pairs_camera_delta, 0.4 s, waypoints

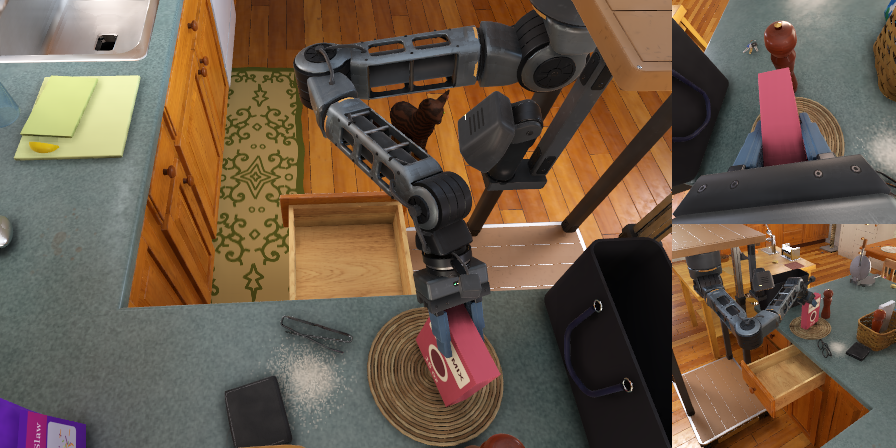R 189 178 704, 21 94 28, -94 27 -20, 43. Camera 1765, 3 -52 -85

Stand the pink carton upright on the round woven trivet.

position x=-1 y=+7 z=+13 rotation rx=-0.1 ry=+0.1 rz=+0.0 grip=-10
